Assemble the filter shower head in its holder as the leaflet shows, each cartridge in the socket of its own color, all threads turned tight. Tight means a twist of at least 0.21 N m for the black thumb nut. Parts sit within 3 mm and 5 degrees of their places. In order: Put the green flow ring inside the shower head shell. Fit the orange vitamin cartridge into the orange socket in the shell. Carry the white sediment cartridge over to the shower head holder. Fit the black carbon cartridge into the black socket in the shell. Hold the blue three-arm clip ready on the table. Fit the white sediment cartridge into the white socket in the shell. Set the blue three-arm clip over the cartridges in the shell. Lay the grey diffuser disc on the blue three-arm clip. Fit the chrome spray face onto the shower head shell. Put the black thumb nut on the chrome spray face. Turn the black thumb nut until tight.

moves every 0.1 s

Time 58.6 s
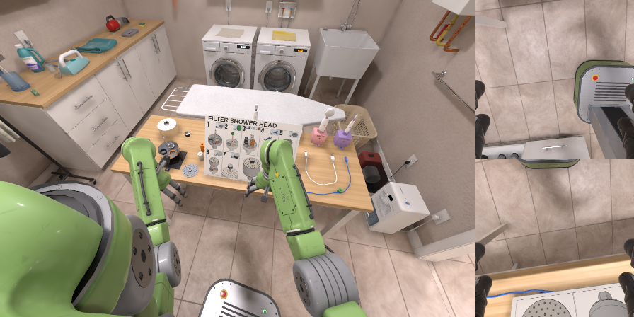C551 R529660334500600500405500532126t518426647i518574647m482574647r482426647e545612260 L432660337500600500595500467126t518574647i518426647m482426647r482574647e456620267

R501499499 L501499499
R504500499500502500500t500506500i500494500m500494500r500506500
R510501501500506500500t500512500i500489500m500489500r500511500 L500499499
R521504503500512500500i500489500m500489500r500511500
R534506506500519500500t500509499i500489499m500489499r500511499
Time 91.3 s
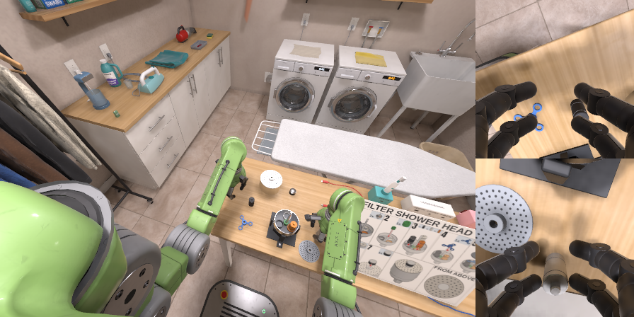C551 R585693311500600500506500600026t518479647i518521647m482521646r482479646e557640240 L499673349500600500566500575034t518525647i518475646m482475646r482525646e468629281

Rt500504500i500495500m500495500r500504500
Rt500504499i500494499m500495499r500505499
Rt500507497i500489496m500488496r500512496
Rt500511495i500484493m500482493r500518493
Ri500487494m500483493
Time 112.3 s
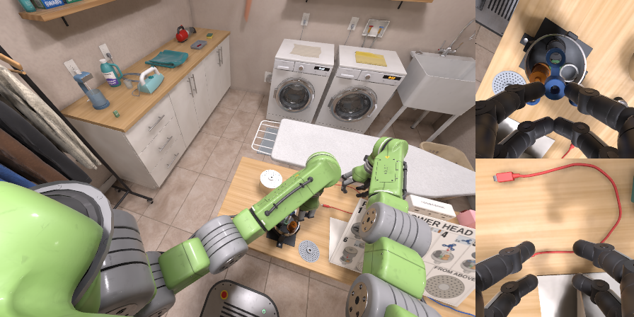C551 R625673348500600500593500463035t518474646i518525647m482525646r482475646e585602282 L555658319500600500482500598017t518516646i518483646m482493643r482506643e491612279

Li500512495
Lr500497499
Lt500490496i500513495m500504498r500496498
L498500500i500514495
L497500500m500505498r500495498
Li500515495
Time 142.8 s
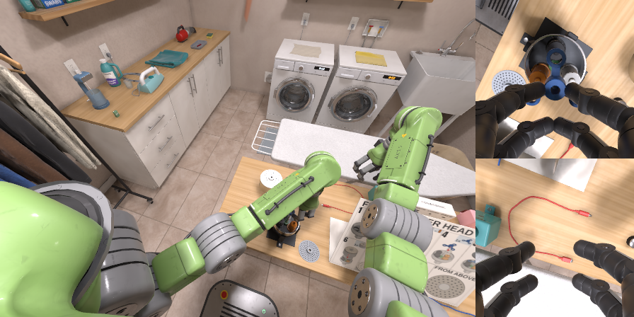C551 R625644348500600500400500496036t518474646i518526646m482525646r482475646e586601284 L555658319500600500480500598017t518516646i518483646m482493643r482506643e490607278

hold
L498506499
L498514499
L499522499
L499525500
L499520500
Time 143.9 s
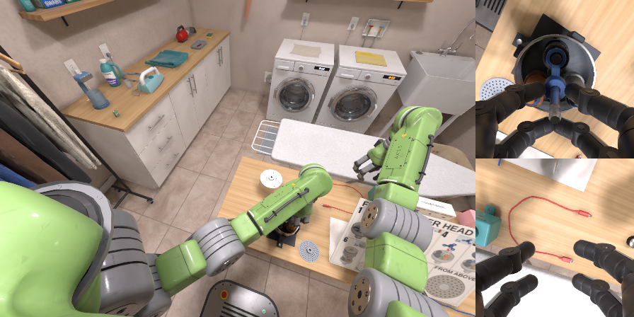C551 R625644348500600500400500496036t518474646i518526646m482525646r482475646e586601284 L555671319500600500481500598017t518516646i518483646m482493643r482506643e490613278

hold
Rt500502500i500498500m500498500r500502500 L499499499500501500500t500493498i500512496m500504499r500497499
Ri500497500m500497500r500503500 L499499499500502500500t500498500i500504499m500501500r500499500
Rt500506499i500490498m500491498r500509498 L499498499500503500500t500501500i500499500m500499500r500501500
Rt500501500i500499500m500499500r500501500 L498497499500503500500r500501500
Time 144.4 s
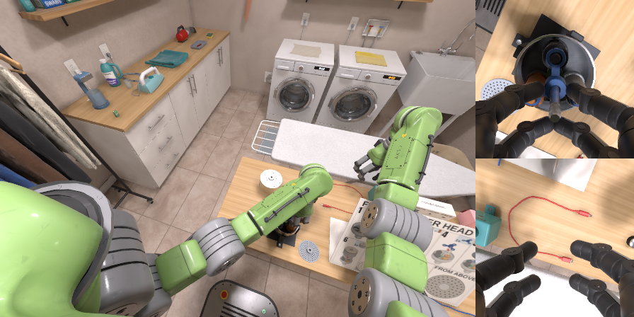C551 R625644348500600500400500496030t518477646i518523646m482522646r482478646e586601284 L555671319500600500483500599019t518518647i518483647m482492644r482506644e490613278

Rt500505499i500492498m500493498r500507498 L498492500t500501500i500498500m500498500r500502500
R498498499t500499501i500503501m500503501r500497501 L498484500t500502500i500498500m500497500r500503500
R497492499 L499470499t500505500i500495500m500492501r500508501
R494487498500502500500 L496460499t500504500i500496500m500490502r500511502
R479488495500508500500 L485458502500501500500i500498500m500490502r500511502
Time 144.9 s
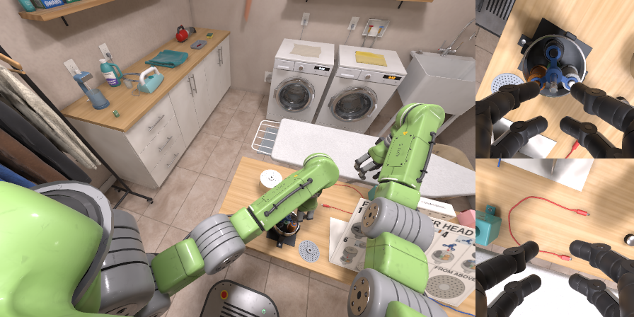C551 R624642348500600500400500497028t518478647i518522646m482521646r482478646e585600284 L555659319500600500484500599028t518522647i518478647m482486644r482513645e490608278

R463492492500514500500 L471463506500503500500m500493502r500508502e487492500
R450495491500518500500 L458478511500504500500m500495501r500505501e481506500
R444497490500521500500 L451494517500504501500m500497501r500503501e478511500
R443501487500522500500 L453506527499504501500e482511505
R445505485499524501500 L459511536499505501500
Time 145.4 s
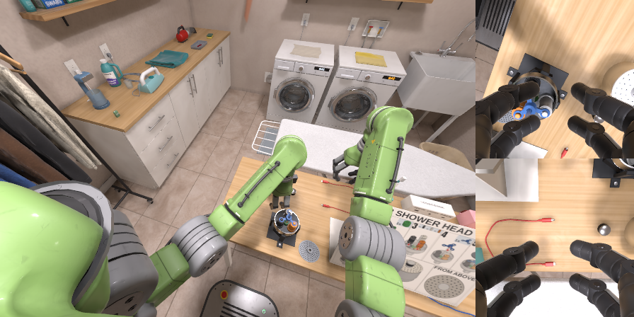C551 R598640343501600501406500533029t518478647i518522646m482522646r482477646e573606276 L534652329501600500492500600029t518522647i518478647m482478646r482522647e481610278

R450512479499525501500 L466514541500505501500r500501500
R457519473499527501500 L471515544501504501500
R467527467499527501500 L472515544501504501500
R475533463499526501500 L472515544501504500500
R484536460499524501500 L472515544501504500500
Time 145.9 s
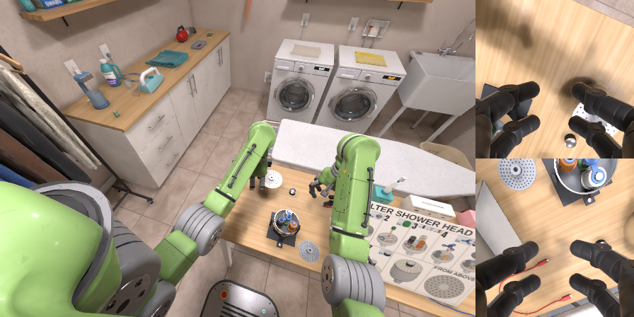C551 R579653327501600501431500573029t518478647i518522646m482522646r482477646e561617259 L519660353500600499500501600029t518522647i518478647m482478646r482522647e478615288

R491538459499523501500 L472515544501505500500
R495540459499522501500 L473514542502504500500
R496541459499522501500 L476513538502504500500
R495540460499522501500 L482510527
R496539460499521500500 L488506516501502500500
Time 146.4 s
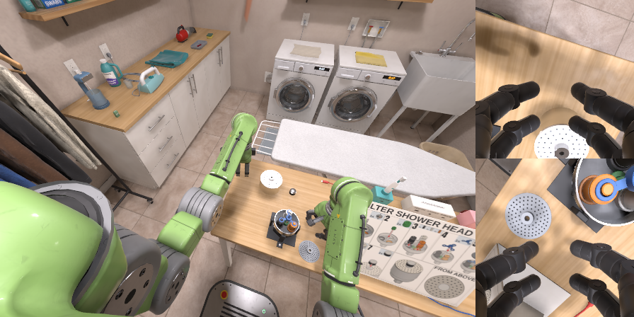C551 R576674306500600500466500594029t518478647i518522646m482522646r482477646e556636238 L507667371500600499506501600029t518522647i518478647m482478646r482522647e477616301

R496537462500519500500 L494502507
R496533467500517500500
R498526479499511500500
R499519491499505500500
R500510498
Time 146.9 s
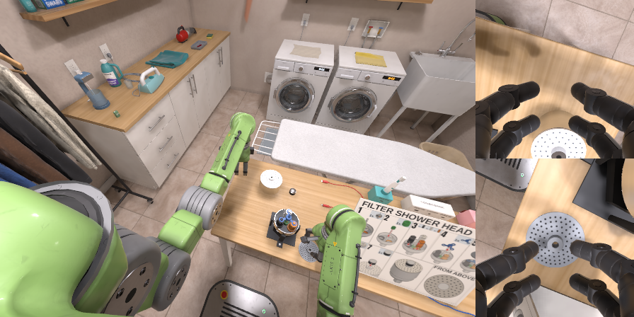C550 R575688295500600500486500599029t518478647i518522646m482522646r482477646e551645225 L506667373500600500507500600029t518522647i518478647m482478646r482522647e477616303

Re498484495
Re498484496
hold
Re498484496
Re498483496
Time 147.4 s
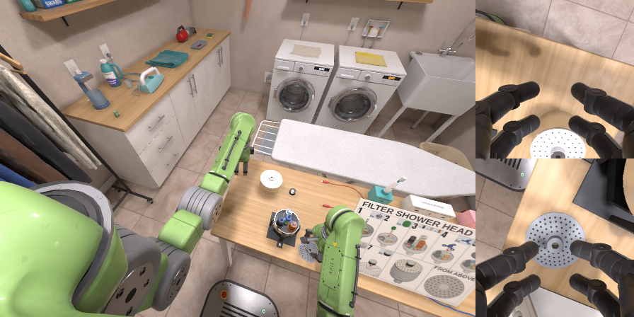C551 R575689295500600500486500599029t518478647i518522646m482522646r482477646e551645224 L506667373500600500507500600029t518522647i518478647m482478646r482522647e477616303

Re498483496
R500499499 L501499499
hold
hold
Re498484496
Re498484496
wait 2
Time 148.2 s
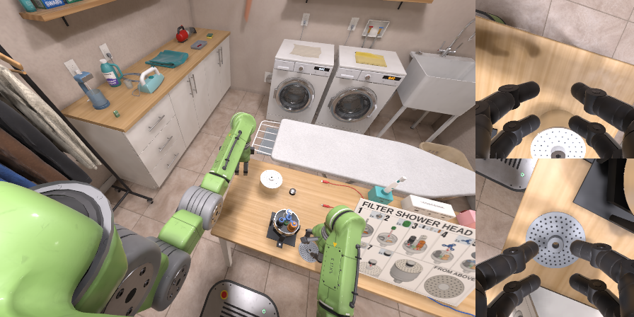C551 R575688295500600500486500599029t518478647i518522646m482522646r482477646e551645224 L507667373500600500507500600029t518522647i518478647m482478646r482522647e477616303

R503506500
R507512501
R508520501
R507525500
R505521500
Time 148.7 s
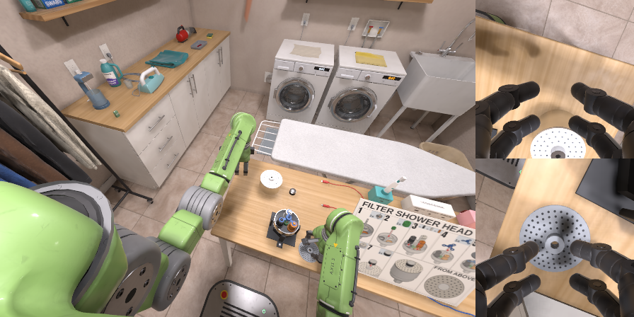C551 R578697296499600499486501599029t518478647i518522646m482522646r482477646e551646225 L507667373500600500507500600029t518522647i518478647m482478646r482522647e477616303

R502513499
R500505499
R499501499 L499500498
hold
hold
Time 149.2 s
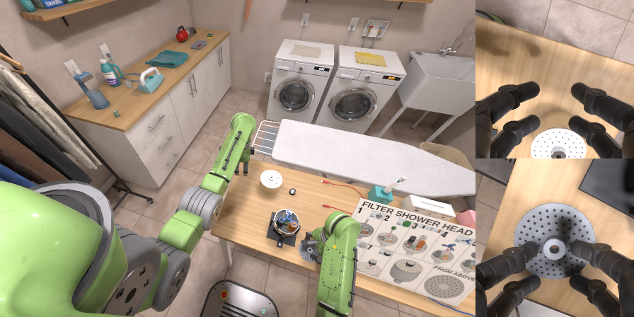C551 R579700296500600500486500599029t518478647i518522646m482522646r482477646e551646224 L507667373500600500507500600029t518522647i518478647m482478646r482522647e477616303

Rt500503500i500498500m500498500r500502500
Rt500505500i500496500m500496500r500504500
Rt500505500
Rt500505500i500496500m500496500r500504500
Ri500495500m500496500r500504500
Rt500501500i500499500m500496500r500504500
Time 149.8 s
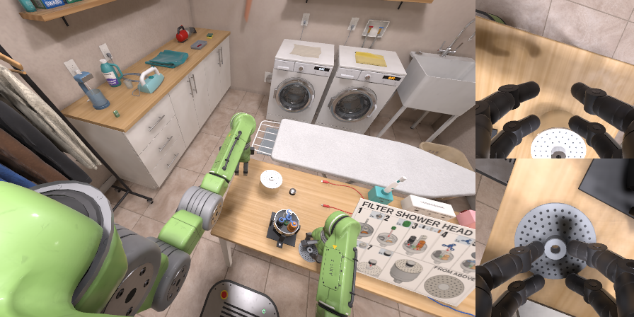C551 R579700296500600500486500599020t518483647i518519647m482517646r482482646e551646224 L507667373500600500507500600029t518522647i518478647m482478646r482522647e477616303

Rt500503498i500496498m500497499r500503499
Rt500509497i500489496m500491497r500509497
Rt500514494i500481492m500485493r500515493
Rt500514494i500480492m500485493r500515493
R500499499t500514494i500479492m500489495r500511495
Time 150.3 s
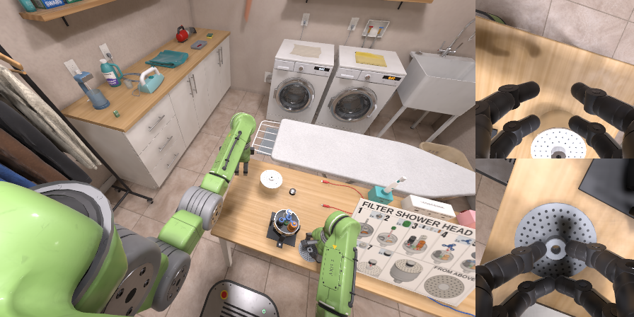C551 R579700296500600500486500599016t518486646i518518646m482506642r482494642e551646224 L507667373500600500507500600029t518522647i518478647m482478646r482522647e477616303

R500493499r500508497
R500485499
R499472499
R499461500
R499453503500497500500t500513495i500481492m500494497r500506497
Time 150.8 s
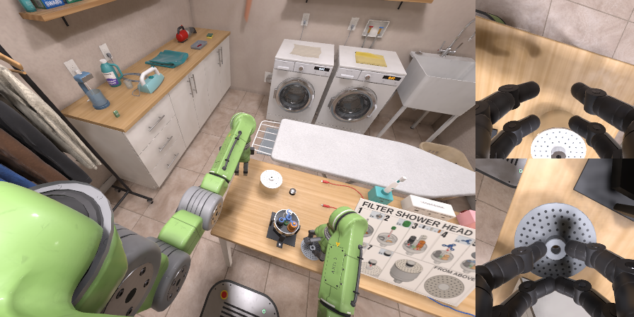C551 R579689296500600500486500599016t518486646i518517646m482506642r482494642e551645226 L507667373500600500507500600029t518522647i518478647m482478646r482522647e477616303

R498449508500493500500t500512496i500482493m500494498r500506498
R497449516500488500500m500495498r500505498
R496453524499483500500
R495457531499477500500t500511496i500484495m500497499r500503499
R492461535500473500500t500509497i500487496m500499500r500501500
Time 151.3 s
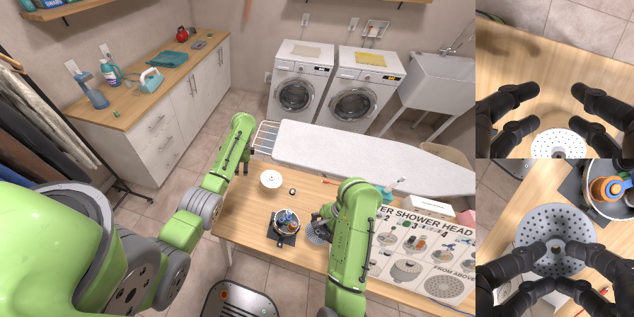C551 R577665306500600500461501592016t518485647i518517646m482506643r482494643e555630238 L507667373500600500507500600029t518522647i518478647m482478646r482522647e477616303

R483466535501469500500t500508497i500489496m500501500r500499500
R472472532501467500500t500506498i500490497m500502501r500498501
R461482522500468501500t500505498i500492497m500503501r500496501
R455491513500470501500i500493497m500504501
R459496506501476500500t500505498i500494498m500504501r500496501
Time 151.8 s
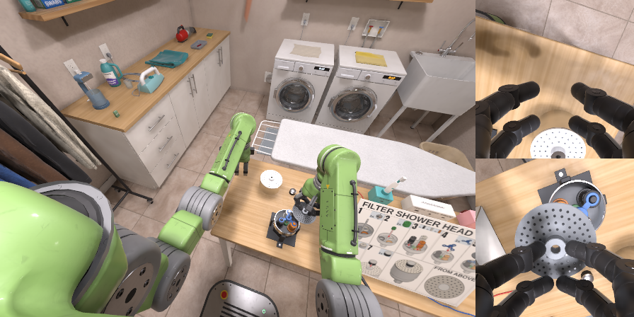C551 R562653320500600499417500556017t518485647i518518647m482509644r482490644e554617248 L507667373500600500507500600029t518522647i518478647m482478646r482522647e477616302

R468499503501483500500i500492498m500501501r500499501
R482503501501491501500t500508497i500488496m500496499r500503499
R494506500t500510496i500485495m500493498r500507498
R500504499500499501500i500486495r500506498
R501501499t500508497i500488496m500498499r500502499
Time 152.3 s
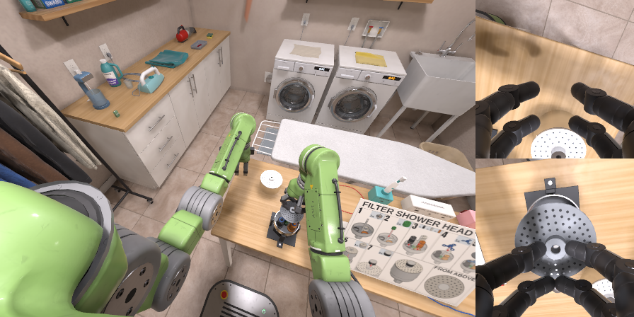C551 R553654322500600500409500542017t518485647i518518647m482507643r482493643e552619249 L507667373500600500507500600029t518522647i518478647m482478646r482522647e477616302

Rt500507497i500490496m500501500r500499500
Rt500506498i500491497m500503501r500497501
Rt500505498i500493497m500504501r500496501
R500502499i500492497m500503501r500497501
R501505499t500506498i500491497m500501500r500499500 L500499499
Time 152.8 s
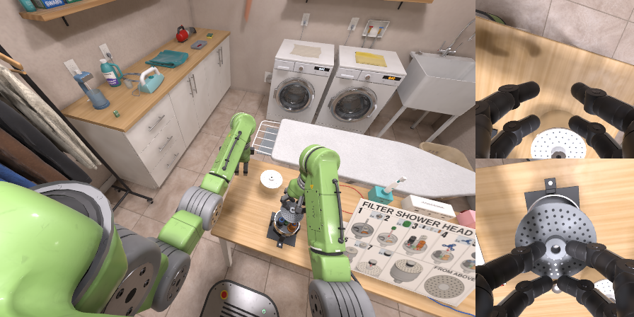C551 R553655322500600500409500542017t518485647i518518646m482510644r482490644e552619249 L507667373500600500507500600029t518522647i518478647m482478646r482522647e477616302

R501506499t500508497i500488496m500496499r500504499
R500505499t500510496i500485495m500494498r500506498e500501500
R500504499r500506498e500500499
R499504498e500500499
R499503498t500509497i500487496m500499500r500501500e500501500
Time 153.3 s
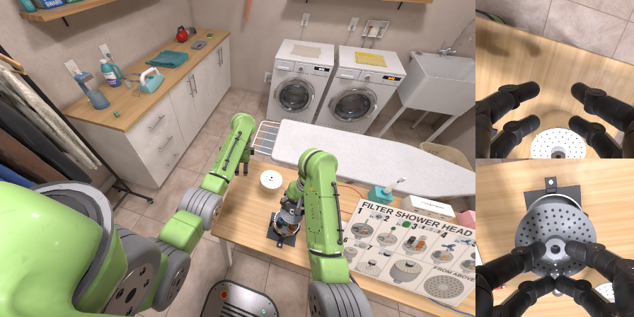C551 R553658322499600500409500542017t518485647i518517646m482507643r482493643e552621249 L507667373500600500507500600029t518522647i518478647m482478646r482522647e477617302

Rt500508497i500489496m500501500r500499500e500500501
Ri500490497
R500499499t500507498i500491497m500502501r500498501
R500500499t500506498m500502501r500498501
R500505499
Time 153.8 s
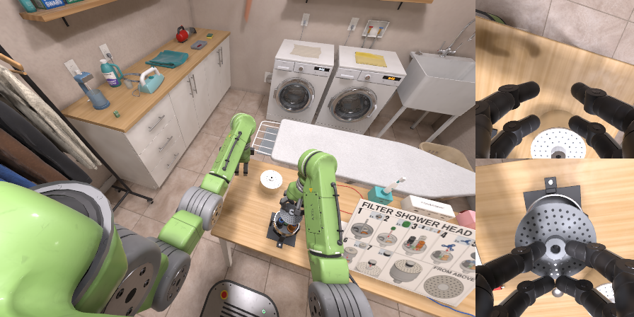C551 R553659322499600500409500542017t518485647i518518647m482508644r482491644e552621248 L507667373500600500507500600029t518522647i518478647m482478646r482522647e477617302

R500511499i500492498r500498501e500506500
R500517499t500505498i500493498m500502501e500507498
R500521498r500498501e500508495
R500517499i500493498m500503501
R500510499i500494498r500498500
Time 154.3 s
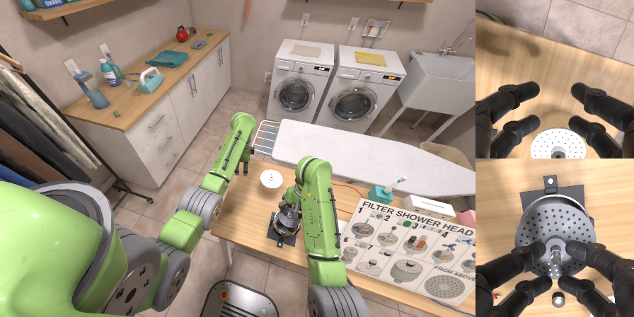C551 R553666322499600500409500542018t518485647i518518647m482511645r482489645e552623247 L507666373500600500507500600029t518522647i518478647m482478646r482522647e477616302

R500504499
Ri500493498m500500499
Rt500506498i500490497m500497499r500502499
Rt500508497i500488496m500495498r500505498
Rt500506498i500490497m500496499r500504499 Lt500502500i500498500m500497500r500502500
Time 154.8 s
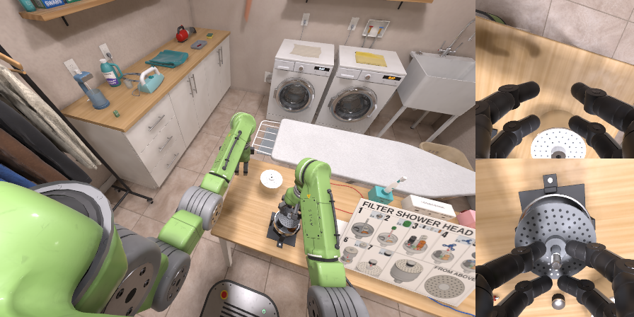C551 R553667322499600500409500542017t518485647i518518647m482509644r482491644e552624247 L507667373500600500507500600029t518522647i518478647m482478646r482522647e477616302

R500499499500499500500t500502499i500497499m500501500r500500501 Lt500504500i500496500m500496500r500504500
R500499499500498500500t500499500i500501500m500504501r500496501
R499498499500497500500t500499500i500502500m500505501r500495501
R499497498500497500500t500498500i500502500m500505501r500495500
R500492498t500497500i500503500m500504501r500496501
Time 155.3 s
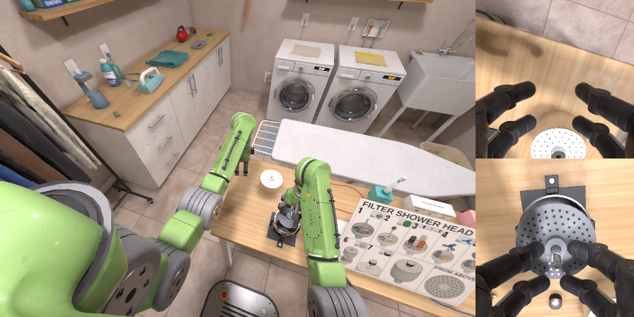C551 R553667321499600500407500538022t518483647i518520647m482513645r482487645e552624247 L507667373500600500507500600037t518526647i518474647m482474647r482526647e477616302

R501485499t500494500i500505500m500507501r500493501
R501473500501499499500i500503500m500507501r500493501
R503463503500496500500i500501500m500507501r500494501
R513461511500488500500r500496501
R524467521500479500500 L501499499
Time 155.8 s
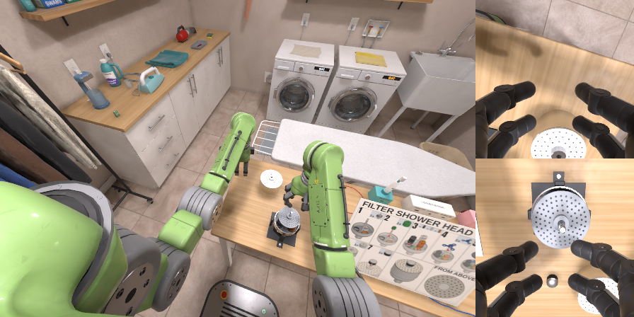C551 R557651325500600500404500526030t518477647i518523647m482521646r482479646e553615251 L507666373500600500507500600037t518526647i518474647m482474647r482526647e477616303

R533483529500471500500 L506501499
R538498533500466500500r500499500e513482533 L515502500
R540506533500464499500e515485532 L528504500
R541508532501464499500e517486530 L540506499
R544509528502464500500 L548508497
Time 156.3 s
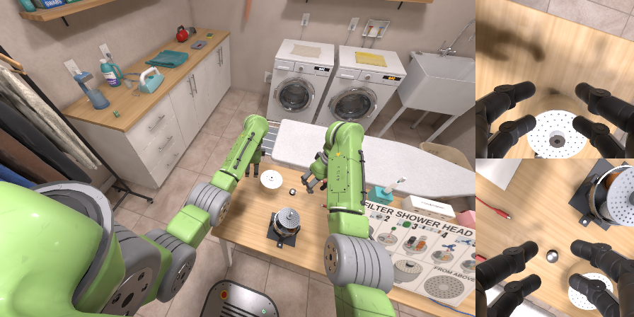C551 R578652342499600499406499465030t518477647i518523647m482522646r482478646e560604267 L520670373500600499507501600037t518526647i518474647m482474647r482526647e483615304

R546508524502463500500 L552507497501500500500
R548509519502462499500 L551507498
R550509515502463499500 L545506498
R551509510502464500500 L533504498
R551509507502464500500e527495516 L520502498e510493504
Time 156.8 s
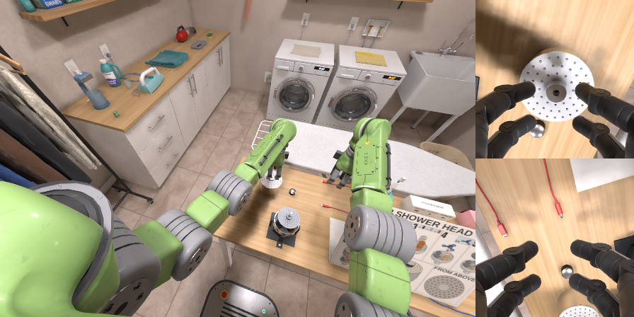C551 R603656350499600499449499414030t518477647i518523647m482522646r482478646e572598278 L542673372499600500507500600037t518526647i518474647m482474647r482526647e496608309

R550509504502464499500 L508500499
R549509503501465499500 L501499499
R542513502501471499500
R532519501502478499500
R517520500502487499500
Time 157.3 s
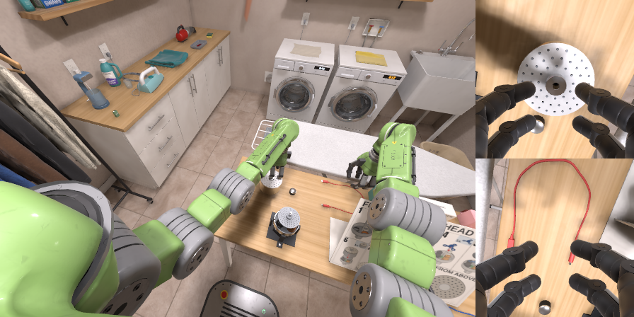C551 R626663352499600499498499400030t518477647i518523647m482522646r482478646e586592285 L544673372500600500507500600037t518526647i518474647m482474647r482526647e497607309

R506516500
R500509500501499499500
R498502499
hold
hold
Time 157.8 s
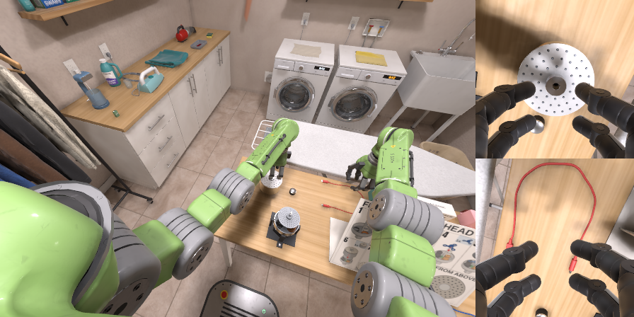C551 R626666352499600500501500400030t518477647i518523647m482522646r482478646e587594286 L544672372500600500507500600037t518526647i518474647m482474647r482526647e497607310

hold
hold
hold
L498500499
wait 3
L502505499
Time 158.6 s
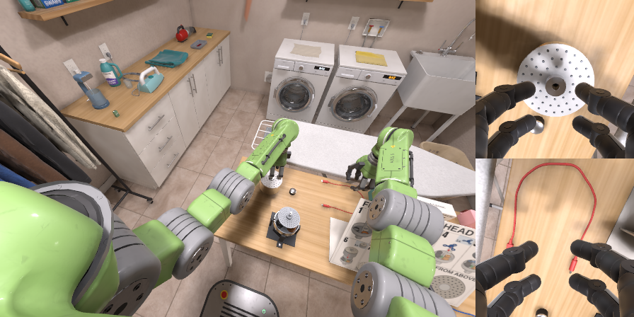C551 R626667352500600500501500400030t518477647i518523647m482522646r482478646e587594286 L544673372500600500507500600037t518526647i518474647m482474647r482526647e497607310

R498499499 L505512499
R498499499 L507520499
L507524500
L504521499
L501513498
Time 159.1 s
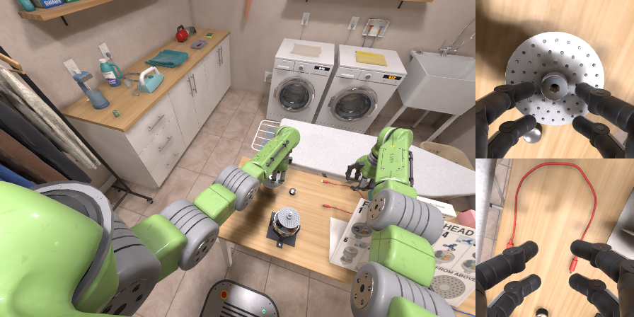C551 R626667352500600500501500400030t518477647i518523647m482522646r482478646e587594286 L547682372499600500507500600037t518526647i518474647m482474647r482526647e500607312

L498505498
L498501498
hold
hold
Lt500496500i500503500m500503500r500497500
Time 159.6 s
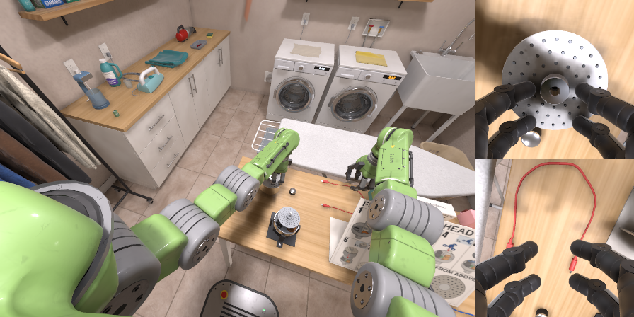C551 R626667352500600500501500400030t518477647i518523647m482522646r482478646e587594286 L548684372500600500507500600037t518526647i518474647m482474647r482526647e500607312

Lt500494500i500506500m500505500r500495500
hold
Lt500494500i500506500m500505500r500495500
Li500505500m500505500r500495500
Lt500496499i500505498m500504499r500496499
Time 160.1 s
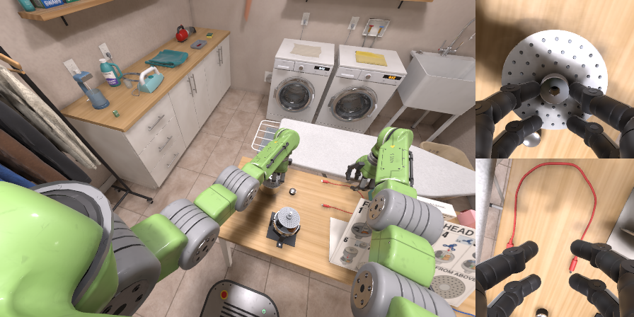C551 R626667352499600500501500400030t518477647i518523647m482522646r482478646e587594286 L548684372500600500507500600025t518520647i518479647m482481647r482519647e500607312

Lt500490495i500515494m500512495r500487495
Lt500483493i500524490m500520491r500480491
L498498499
Re500511502 L498492498t500483493i500525489m500513494r500487494e501496502
L498484497t500484493i500524490m500507497r500493497e499497499
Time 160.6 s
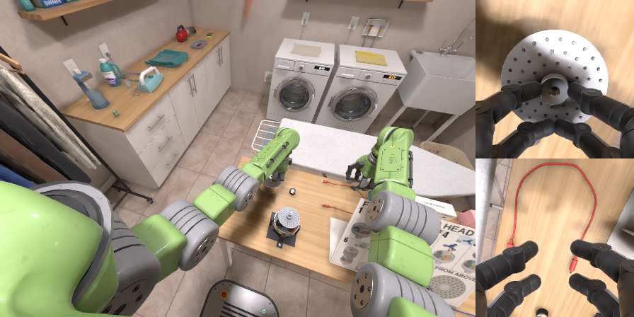C551 R626666352499600500501500400030t518477647i518523647m482522646r482478646e587596285 L547683372500600500507500600022t518518646i518480646m482494641r482506641e500607311

L500473490t500485494i500522491m500506498r500494498e498501493
L501463483t500486495i500521492m500504499r500496499
L502457477t500487495i500520492
L502454473t500488495i500519493m500503499r500497499
L502453472i500518493m500502499r500498499
